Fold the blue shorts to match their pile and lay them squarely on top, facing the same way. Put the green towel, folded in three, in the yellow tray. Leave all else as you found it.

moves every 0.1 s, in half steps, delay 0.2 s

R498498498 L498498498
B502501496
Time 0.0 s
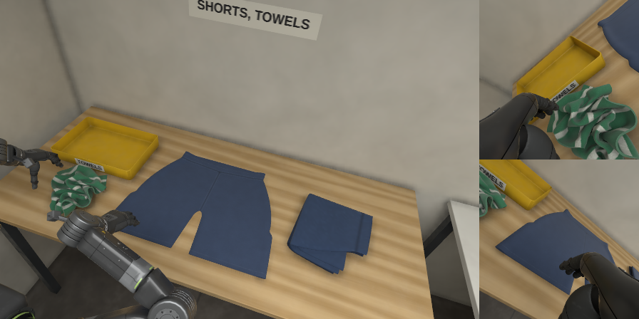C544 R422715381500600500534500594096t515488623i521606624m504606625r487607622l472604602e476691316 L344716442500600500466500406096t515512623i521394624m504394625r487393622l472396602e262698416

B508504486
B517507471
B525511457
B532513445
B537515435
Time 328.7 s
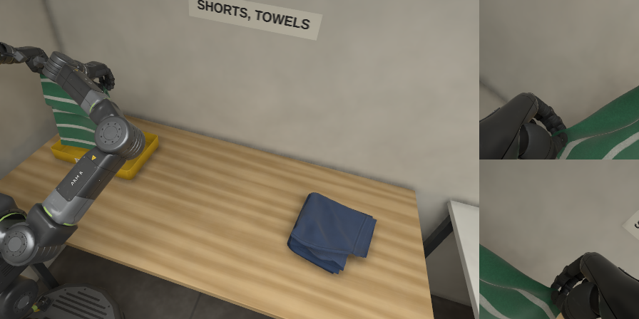C544 R391653491506595531531469590000t517547621i521560627m504555625r488550622l473551610e436632399 L336653509513595528472531409000t516455622i519440626m505444625r487450622l473448609e272672467

R500518498 L500518498
R500516498 L500518498
R500516498498500502500 L498516498
R498514498 L500514498
R498512498 L500512498
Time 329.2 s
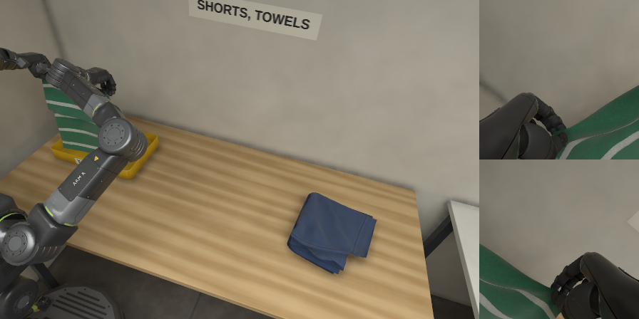C544 R391659492506595530531470590000t517547621i521560627m504555625r488550622l473551610e437635400 L336658509513595527471530409000t516455622i519440626m505444625r487450622l473448609e270677467

L500506498
hold
hold
hold
hold
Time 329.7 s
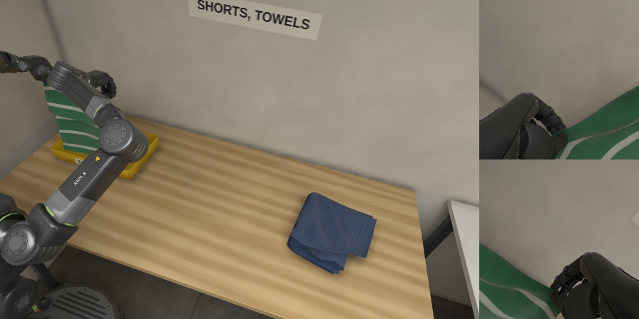C544 R391661492506595529531471591000t517547621i521560627m504555625r488550622l473551610e437635401 L336660509513595527471530409000t516455622i519440626m505444625r487450622l473448609e269679467

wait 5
R500498498500502500500 L500498500 B500498502
L500498502 B500495504
R500498498500502500500 L500498502500502502500 B499493505
R501498496500502500500e492492501 L502496502 B499492506
R499498496500504500500 L502496502500504500500 B499490508
R496496497 L499496504 B499489510
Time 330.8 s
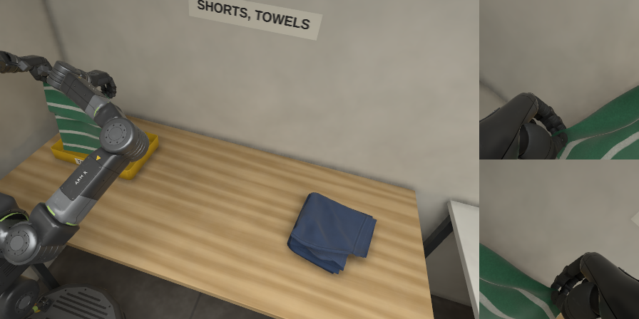C544 R391661492506596529531471591000t517547621i521560627m504555625r488550622l473551610e438635401 L336661510513595527471530409000t516455622i519440626m505444625r487450622l473448609e270679465

R496498501500504500500 L499498508500504500500 B499487511
R496498499502506500500 L500496510500504500500 B499486511
R496498499502506500500 L500498510500506500500 B498485512
R498498500500504500500 L501498508500506500500 B498485513
R496496497500504500500 L499496508500506500500 B499484513
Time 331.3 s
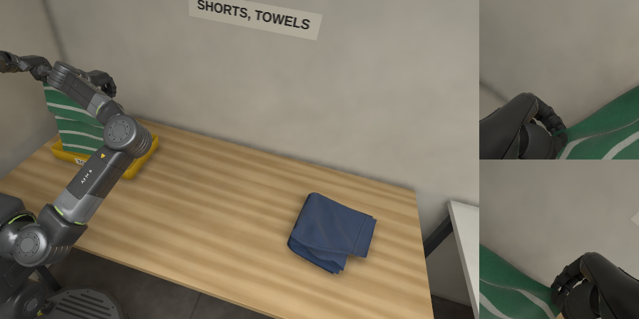C544 R391661492506595529531470590000t517547621i521560627m504555625r488550622l473551610e440634403 L336660510513596527471529409000t516455622i519440626m505444625r487450622l473448609e271679461

R494496499500506500500 L498496510 B499483513
R496498501500506500500 L500498512502504498500 B498483514
R498498500500506500500 L500498510502506500500 B498484514
R496496497500506500500 L499498508500506500500 B499484513
R494496499 L499496508500506500500 B499485512
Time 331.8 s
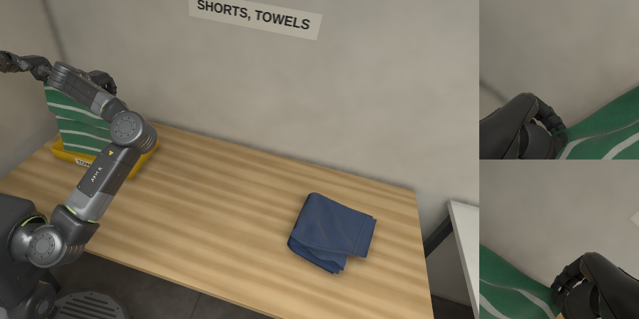C544 R391661492506596529531471590000t517547621i521560627m504555625r488550622l473551610e443633406 L337660510513595527471530409000t516455622i519440626m505444625r487450622l473448609e274679454

R496500501500504500500 L500498510 B498485512
R498500500500506500500 L501498508500504500500 B498487511
R496496497 L499496504500504500500 B499488510
R496496499502504500500 L499496504500504500500 B499489509
L499498506 B499490508
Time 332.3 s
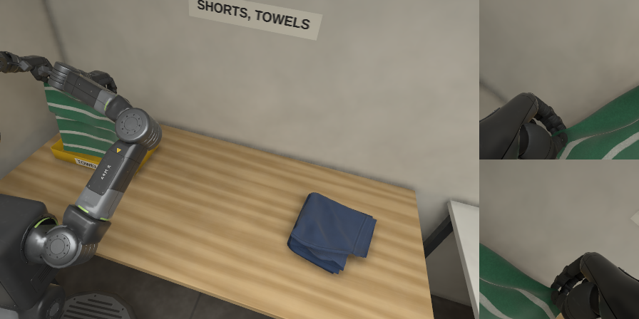C544 R391661491506596529531471590000t517547621i521560627m504555625r488550622l473551610e445632409 L337661509513596526471529409000t516455622i519440626m505444625r487450622l473448609e277679448

R500500498500502500500 L499498504502502498500 B499493506
R501496496 L500496502502502498500 B500495504
R498496498500502500500 L498498500500502500500 B500496503
hold
hold
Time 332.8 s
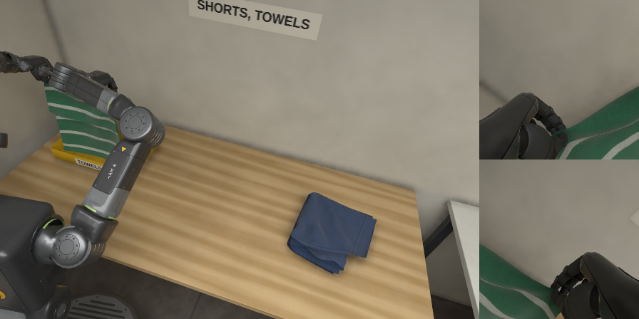C544 R392661491506595529531471590000t517547621i521560627m504555625r488550622l473551610e447632410 L337660509513595527471530409000t516455622i519440626m505444625r487450622l473448609e279679445

hold
hold
hold
hold
R502502498 L500502498
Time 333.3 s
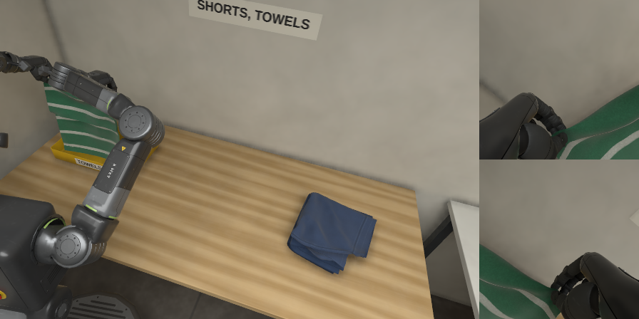C544 R391660491506595529531470590000t517547621i521560627m504555625r488550622l473551610e447632411 L337661509513596527471529409000t516455622i519440626m505444625r487450622l473448609e279679445

R500506498 L500506498
R500512500 L500510500
R500512500498500502500 L500512500498500502500
R500516502 L502516502
R502516502 L502516502
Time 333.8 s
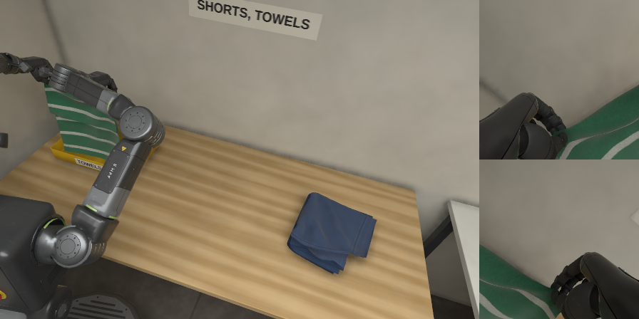C544 R391662492506595529531470590000t517547621i521560627m504555625r488550622l473551610e447632411 L337662510513595527471529409000t516455622i519440626m505444625r487450622l473448609e279680445

R503520505498498500500 L503518505
R505520507 L503520507498498500500
R506522513498500502500 L508524514
R509524520498500502500 L509524520498500502500
R510528526498500502500 L510526524
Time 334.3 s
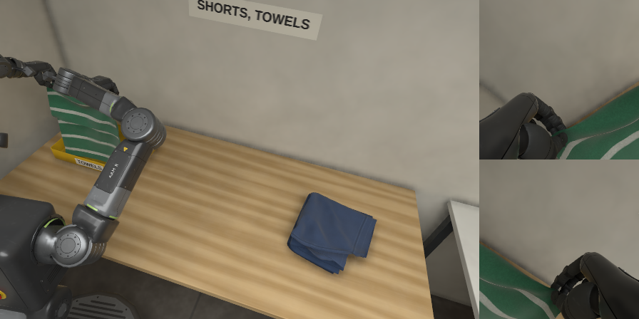C544 R391667493505596527531472591000t517547621i521560627m504555625r488550622l473551610e447635413 L337667511512596525471528408000t516455622i519440626m505444625r487450622l473448609e279683444

R511528528498500502500 L511528526498500502500
R511530528 L511530528
R511530526498500500500e494516511 L511530528498500500500
R511532526e494516511 L511530528498500500500
R511530528500500502500e494518513 L513530529
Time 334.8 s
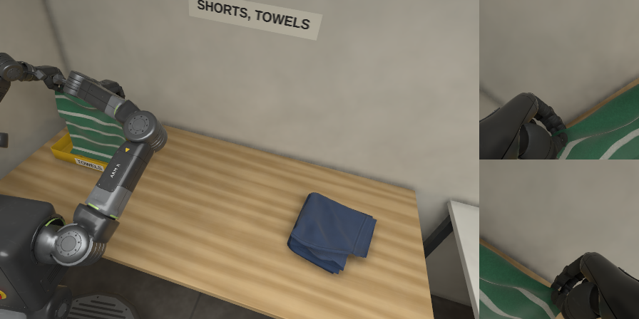C544 R394675500504597525531475592000t517547621i521560627m504555625r488550622l473551610e447640416 L339675518511597523471525408000t516455622i519440626m505444625r487450622l473448609e282686445

R513530531500500502500 L511530530500500502500
R513534531 L511534530
R512532533498500500500 L512532533
R510532532 L513532531500500500500
R511530530500500502500 L511530530498500500500
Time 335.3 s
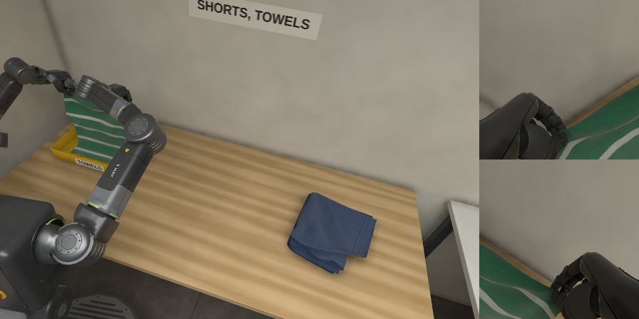C544 R397685510504597523531477592000t517547621i521560627m504555625r488550622l473551610e445647420 L342685527511597521470523407000t516455622i519440626m505444625r487450622l473448609e287688446

R511530528500500502500 L511530528
R511530526 L511528526
R510528524 L512528524500500502500
R510526524500500500500 L508526524
R510524524 L508524524
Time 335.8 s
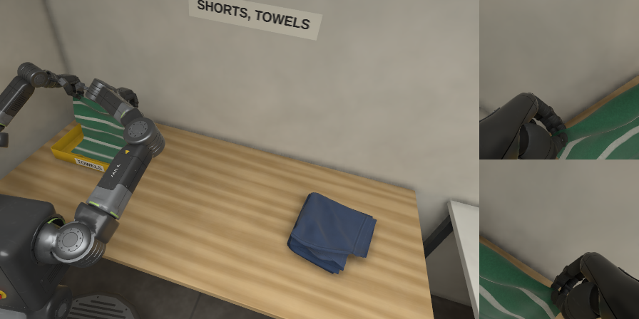C544 R399693517503598522531479593000t517547621i521560627m504555625r488550622l473551610e443652423 L345693535511598519470522407000t516455622i519440626m505444625r487450622l473448609e292689447

R510524522 L508524522
R507522519500500500500 L509522520500500500500
R507522518 L507520518
R507520516500500502500 L505518515
R507518516 L506516513
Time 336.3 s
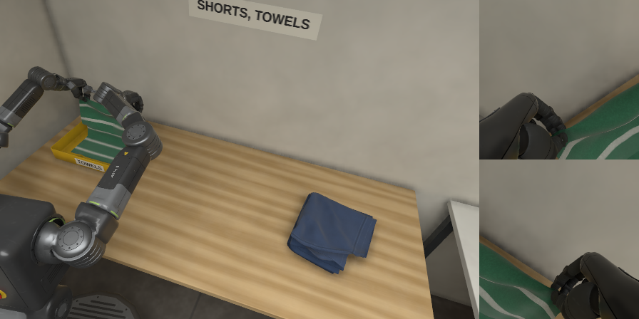C544 R402701524503598521531479593000t517547621i521560627m504555625r488550622l473551610e439658426 L347701542510598518470521407000t516455622i519440626m505444625r487450622l473448609e299688448

R506514513500500500500 L506514513500500500500
R504512511 L506512511
R503510507e484504507 L504510509
R504504503
hold
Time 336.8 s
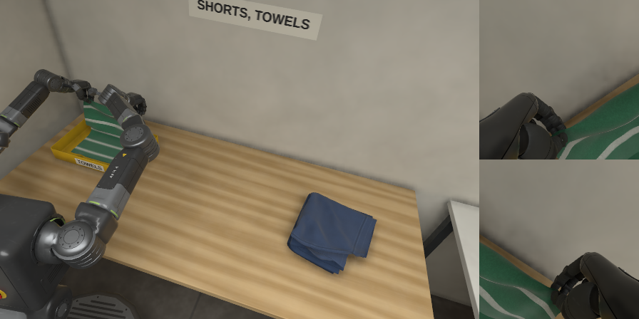C544 R403706529502598520531480593000t517547621i521560627m504555625r488550622l473551610e436661428 L349706546510598518470520407000t516455622i519440626m505444625r487450622l473448609e303688448

hold
hold
hold
hold
hold
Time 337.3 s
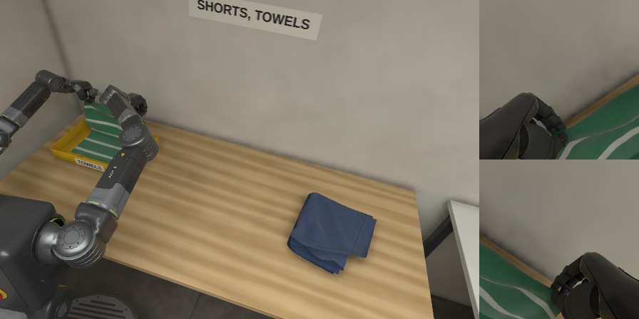C544 R403706529503598521531480593000t517547621i521560627m504555625r488550622l473551610e436661428 L349706547510598518470520407000t516455622i519440626m505444625r487450622l473448609e303688449

hold
hold
hold
hold
hold
hold
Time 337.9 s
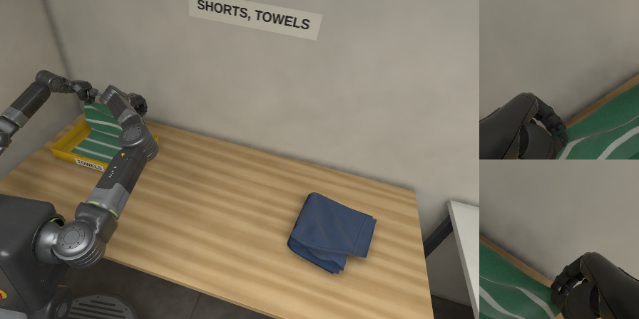C544 R403706529503598521531480593000t517547621i521560627m504555625r488550622l473551610e436661428 L349706547510598518470520407000t516455622i519440626m505444625r487450622l473448609e303688449

R501502504 L504502503
R504506509502500498500 L504506509502498498500
R504510511504500499500 L506510511504498499500
R506510509506500499500 L504510511506500499500
R503510507 L503510507
R503512505504500499500 L502510502504500499500
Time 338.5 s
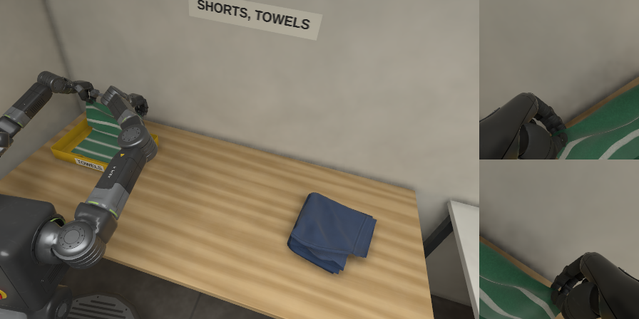C544 R404708532503597522531478592000t517547621i521560627m504555625r488550622l473551610e435663429 L350708549511597520471522407000t516455622i519440626m505444625r487450622l473448609e305688449

R502512502504500499500 L502512500504500499500
R502514498504500499500 L500516498504500499500
R500514498 L500516498
R501516496502500500500 L501514496502500498500
R499514494502500500500 L499512494
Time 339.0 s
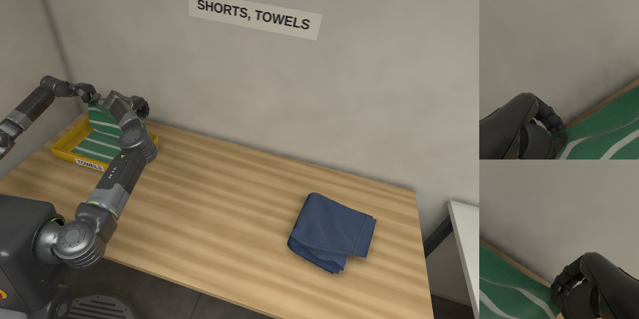C544 R404712533504597525531475592000t517547621i521560627m504555625r488550622l473551610e435665429 L350712551511597523470525408000t516455622i519440626m505444625r487450622l473448609e305690448

R498512487 L496514487
R495510481 L495510481
R494510475 L492510474
R494510475 L492510474
R493510472 L493510472e473518493
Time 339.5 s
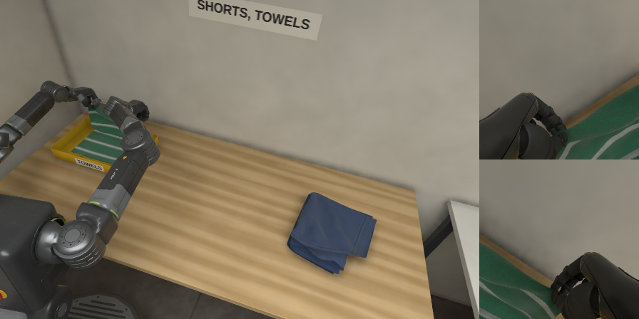C544 R404716531504596527531473591000t517547621i521560627m504555625r488550622l473551610e437666429 L350716549512596524471526408000t516455622i519440626m505444625r487450622l473448609e302695447

R491510472498500500500 L493510472
R491510472 L491510470498500502500
R491512472496500501500e507498497 L491512470
R493512472e507496497 L493512472496500501500
R495512473496500501500 L492514474
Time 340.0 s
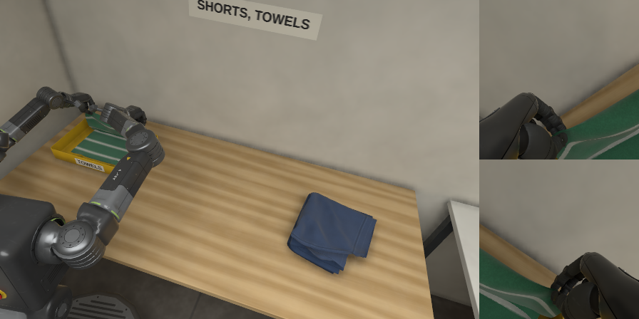C544 R402719525504596526531474592000t517547621i521560627m504555625r488550622l473551610e441666427 L347719543512596524471526408000t516455622i519440626m505444625r487450622l473448609e294701445

R494514475 L494514475
R494518477498500502500 L492516476498500502500
R494520477498500502500 L494518477496500501500
R494520477496500501500 L494520479
R494522477 L494522477496500501500
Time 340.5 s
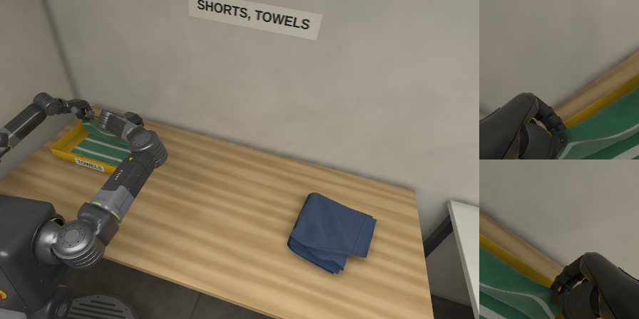C544 R400723518503597523531477592000t517547621i521560627m504555625r488550622l473551610e444666426 L345723536511597521470524407000t516455622i519440626m505444625r487450622l473448609e289706442

R494522479496500501500 L496522479
R495522481 L495522481496500501500
R498514487 L496514487
L499502494
hold
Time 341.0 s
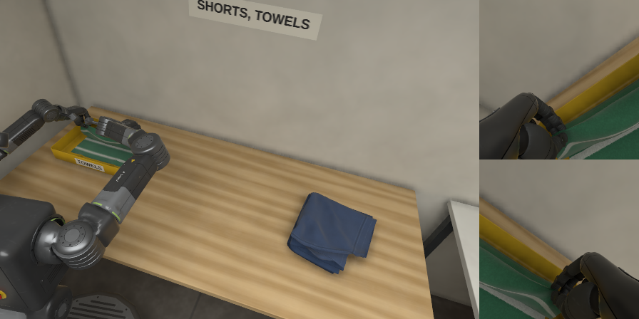C544 R398730513502598520531480593000t517547621i521560627m504555625r488550622l473551610e445668426 L343730531510598518470520407000t516455622i519440626m505444625r487450622l473448609e285710440

hold
hold
hold
L502496498
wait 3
R499502492 L499502492
R496506487 L498506487
R497512483e500500500 L497510483
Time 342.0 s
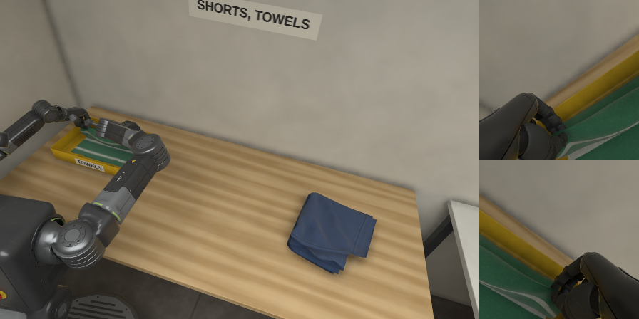C544 R398730513502598520531480593000t517547621i521560627m504555625r488550622l473551610e445669426 L343730531510598518470520407000t516455622i519440626m505444625r487450622l473448609e285710439

R495512483498500500500 L495512483
R495514481 L493514481
R494516479 L493518481498500500500
R496518479498500502500 L494518479
R494518479 L496518477498500502500
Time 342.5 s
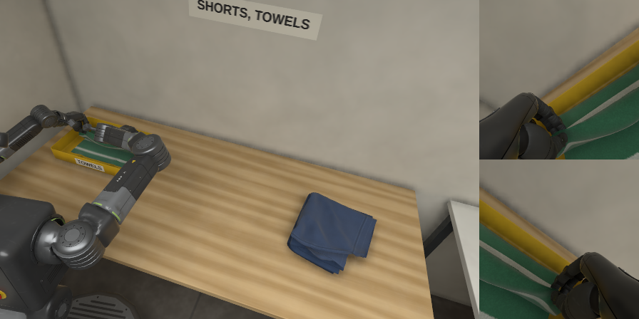C544 R396735508503598519531481593000t517547621i521560627m504555625r488550622l473551610e446669426 L342735526510598517470519406000t516455622i519440626m505444625r487450622l473448609e281714437

R494518477 L494518477
R494518477 L494518477
R494518477498500502500 L494518477498500500500
R494518477 L494516479
R496516479 L493516481498500502500
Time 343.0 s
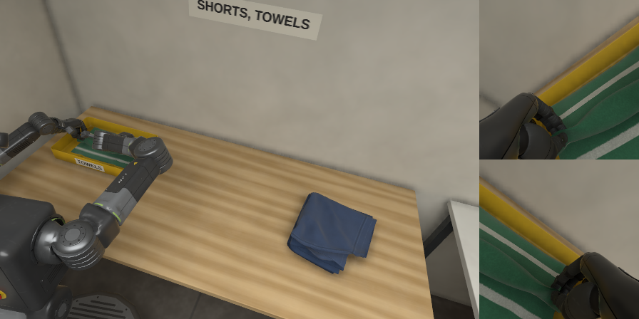C544 R395740503502598518531482593000t517547621i521560627m504555625r488550622l473551610e447671426 L340740521509598516470518406000t516455622i519440626m505444625r487450622l473448609e278717434

R495516481498500500500 L495514481498500502500
R497512483e498500502 L497512481
R497510485498500502500 L497510483498500500500e489502494
R496508487 L496506487
R498506487 L498504489
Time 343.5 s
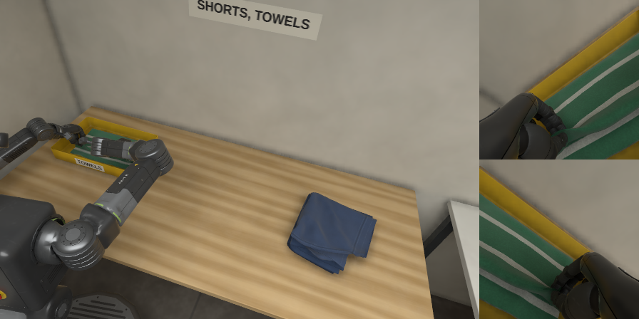C544 R393745498501599516531484594000t517547621i521560627m504555625r488550622l473551610e447673426 L339745516509599514470516406000t516455622i519440626m505444625r487450622l473448609e274720430

R500506490498500500500 L500506490
R499502492 L499504492498500502500
hold
hold
hold
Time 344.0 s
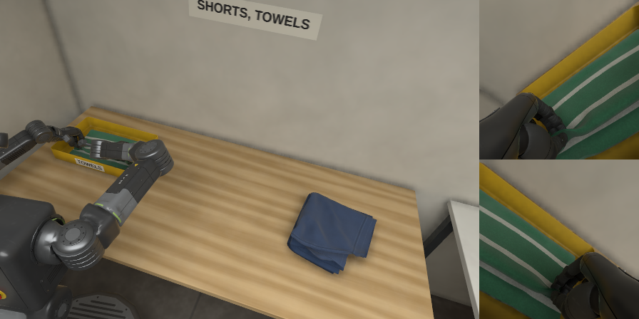C544 R392746496501599515532485594000t517547621i521560627m504555625r488550622l473551610e447674426 L338746514508599513470515406000t516455622i519440626m505444625r487450622l473448609e273720430

Rt503527485i498475489m500490495 Lt504473485i501524490m500510495l500499500
Rt501513494i499484494m500495497r499503500l499504500 Lt501486494i501515494m499506497r500496500l499496500
Rt498495501i499494497m500501499r499507500l500506500 Lt499503501i502505498m499500499r500493500l500495500
Rt497490503i498497499m500502500r500507500 Lt499509502i502501499m500498500r500492500l499492500
Rt497486503i499499498m500505500r500507500l499507500 Lt498511502i501500499m500497500r500494500l500493500
Rt498489502i499500499l500505500 Lt499510502m500497500
R500498498498500502500t500493500i500504500m500504500r500505500l500506500 L501498496498500500500i500497500m500496500r500497500l501496500
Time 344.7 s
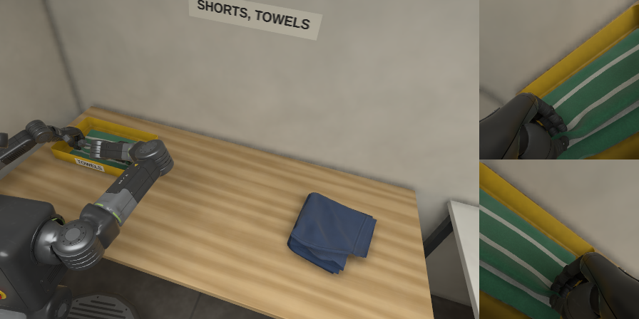C544 R392746496501599515531485594004t515539624i521558626m504557625r487557622l473557610e447674426 L338746514508599513470515406005t516462623i521441625m504442625r487442622l472441609e273720430

Rt500498500r500503500 Lt500503500i500497500r500497500l500497500
Rt501499500i500504500m500503500r500504500l500504500 L500496498498502502500i500497500m500497500r500496500l500497500
R502498498498500500500t500499500 Ll500497500
Rt500498500i500503500m500503500r500503500l500503500 Lt500502500i500497500m500497500r500497500l500497500
L501498496498500500500t500503500i500497500r500497500l500497500
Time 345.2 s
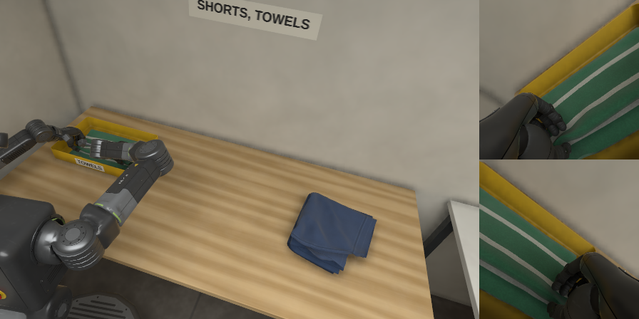C544 R392746496500599514532487594017t515531625i521563625m504563625r487563622l473565610e447674426 L338746514508599511469513406017t515470624i521437625m504437625r487437622l472435609e273719430

R499496494498500502500t500497500i500503500m500502500r500502500l500503499 L501496494498500502500m500498500
R499496492m500502500r500502500 L499496494498500502500t500503500i500498500m500498500r500498500l500498500
R498496489498500502500t500498500i500502500m500502500r500502500l500502500 L498494489498500502500m500498500
R498496487496500501500t500498500i500502500m500502500r500502500l500502500 L496494487496500501500t500502500i500498500m500498500r500498500l500498500
R499494486496498501500 L498494487496500501500
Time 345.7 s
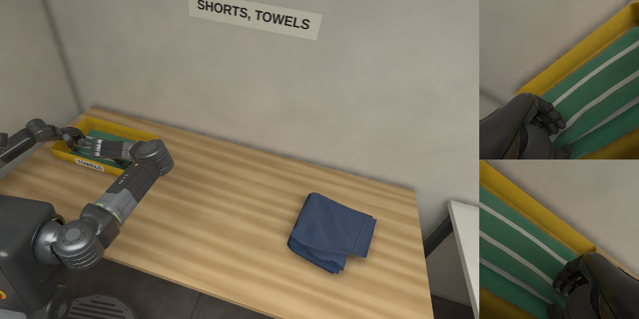C544 R392746495500599512532489594025t515527625i521567625m504567625r487567622l473569609e448674426 L338746513507599509469511405025t515473624i521434625m504433625r487433622l472431609e273719430

R498492487496498501500t500498500m500501500r500502500l500501500 L498492489i500498500m500499500l500498500
R498490489 L498488489498500502500m500499500l500499500
R499486494498500502500i500501500m500501500l500501500 L497486491496500501500t500501500r500499500l500499500
R499482494498500502500 L499482494
R499478496 L501478496498500502500m500499500
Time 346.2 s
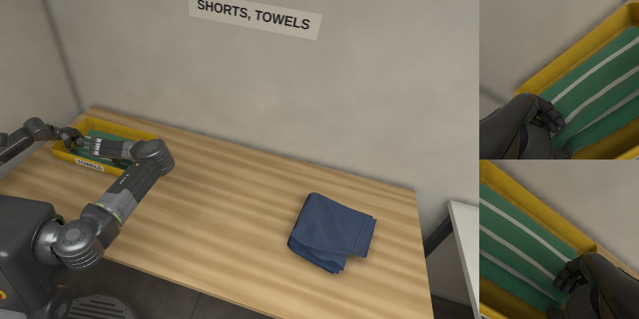C544 R391744492498600508531493595028t514525625i521568625m504568625r487570622l473571609e449672425 L337744510506600506469507405028t515475624i521431625m504431625r487431622l472429609e272718430

R499476496498500500500 L501476496498500502500
R501474496496500499500t501498500i500501500m500502500r500501500l500501500 L501474496t501502500i500499500m500499500r500499500l500499500
R501470494496500501500 L499470496498500502500m500499500
R501468496t500498500i500502500m500502500r500502500l500502500e503478496 L499466496t500502500i500498500m500498500r500498500l500498500
R501466496498500502500 L501464496498500500500
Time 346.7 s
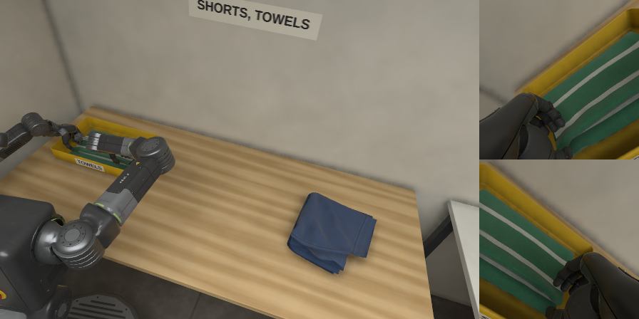C544 R391739492498600506531495595031t515524625i521570625m504570625r487570622l473572609e449670425 L337739510505600504469505405031t515476624i521431625m504430625r487430622l472428609e273716432

R501462496t500498500i500502500m500502500r500502500l500502500 L501462496496500499500t500502500i500498500m500498500r500498500l500498500
R500456498498500502500 L500458498
R501454496t500498500i500502500r500502500l500502500 L503454496498500502500t500502500i500498500m500498500r500498500l500498500
R500452498498500502500 L503452496498500502500
R501450496496500499500t500498500i500502500m500502500r500502500l500502500 L501448496498500502500t500502500i500498500m500498500r500498500l500498500
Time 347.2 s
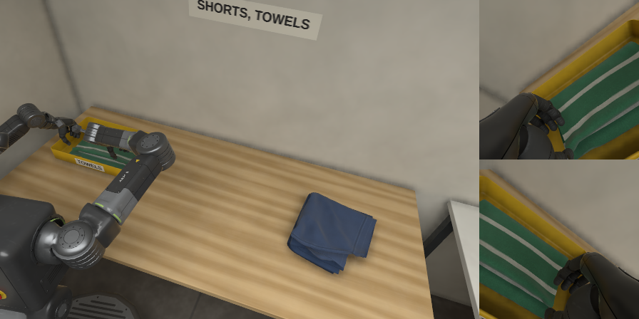C544 R391730491497600504531497595036t515522625i521572625m504573625r487573622l473574609e450665424 L336730509505600501469503405036t515479624i521428625m504428625r487427622l472426609e273712434

R502446498e495468495 L500446498498500502500
R500448498498500502500 L500446498498500502500
R500466498 L500464498
R501486496
R500496498
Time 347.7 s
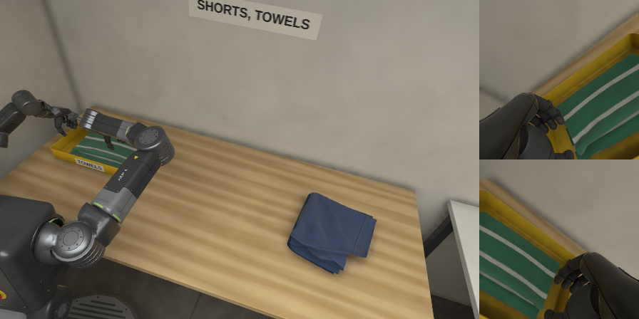C544 R391717491496600502531500595040t515520625i521574625m504575625r487575622l473577609e450658422 L336717509504600499469501405040t515480624i521426625m504425625r487425622l472424609e275705438

hold
R502502500 L502500498
R504516503 L504516501
R505534507502500498500m500499500 L503534505502500498500m500501500r500501500
R504542509504500499500 L503542509
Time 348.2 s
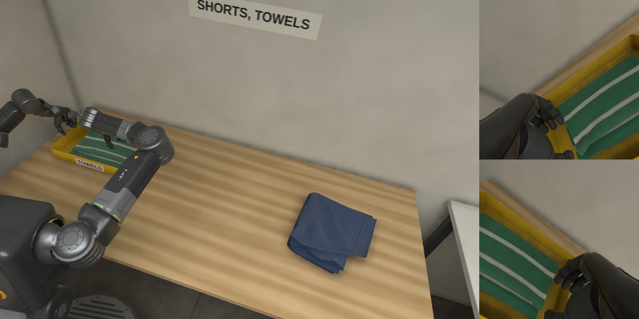C544 R391717491496600501531500595040t515520625i521574625m504575625r487575622l473577609e450657422 L336717509504600499469500405040t515480624i521426625m504425625r487425622l472424609e276705439

R504542511 L503540509504500499500
R504538509504500499500 L505536507
R505538507t500501500i500499500r500499500l500499500 L505536505504500499500
R503532507e495518505 L503534507t500499500i500501500
R503532505502500500500e493512505 L501534504
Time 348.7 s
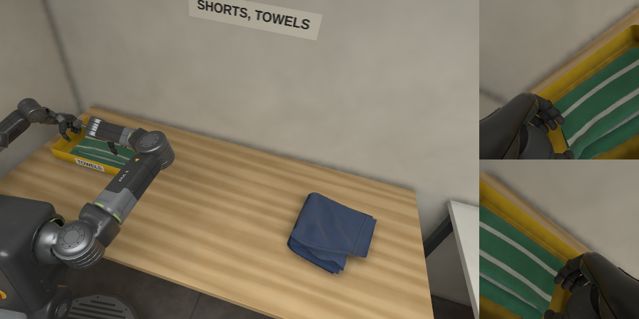C544 R392729495497600504531497595039t515520625i521574625m504574625r487575622l473576609e449665424 L337729512505600502469503405040t515481624i521426625m504426625r487426622l472424609e276711436

R503530505504500499500 L502530502502500500500
R504528503 L504528501
R502526502 L502526500502500498500
R502524502502500500500 L502524502
R502524500 L500524500502500498500
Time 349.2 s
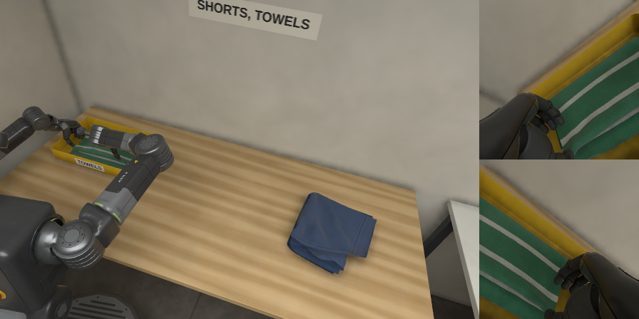C544 R392736496498600506531495595038t515520625i521573625m504574625r487574622l473576609e448667425 L338737513505600503469505405038t515480624i521427625m504426625r487426622l472424609e276714434

R502522500502500500500 L502520500
R502520500 L502518500502500500500e496504497
R502518498 L502518498
R502516498502500498500 L500516498
R502512500 L500512498502500500500
